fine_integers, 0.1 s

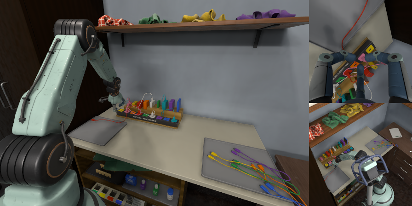R 592 230 129, 41 28 -87, 84 26 48, 24, tips 0 -20 132, 17 10 132, -17 10 132. Base. Camera -144 -360 551, 85 35 -40, 38 -93 0
59166,23047,12855,16590,23474,7097,2351,0,-1994,13246,1706,989,13244,-1710,960,13240,0,0,0

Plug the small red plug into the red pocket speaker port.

58566,25268,12614,12667,26315,6182,2380,0,-2034,13239,1718,990,13237,-1723,959,13234,3,-14,0
